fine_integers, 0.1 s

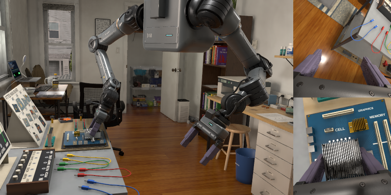R 235 -356 66, 42 -18 -89, -38 -92 0, 80. L 191 331 171, 53 -28 -80, -8 -96 28, 94. Camera 858 932 517, -60 -78 -18, -80 60 3
23472,-35634,6624,29061,-5803,7087,7961,19148,33052,17119,27311,71,8076,9400

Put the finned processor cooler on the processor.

23527,-35693,6539,29053,-5804,7088,8962,19180,33054,17129,27311,79,8081,9400
